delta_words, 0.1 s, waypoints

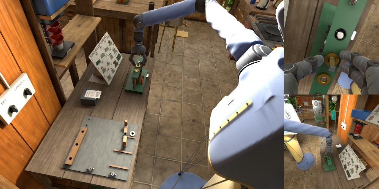R 33 919 1210, 4 100 -6, 99 -4 10, 35, tips 0 -29 176, 15 27 177, -15 29 178. Base. Camera 1116, 5 73 69, 100 -7 0

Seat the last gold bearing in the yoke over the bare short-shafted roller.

R up 29 near 7 open 2t500499500i500501501m500500500 B500500500
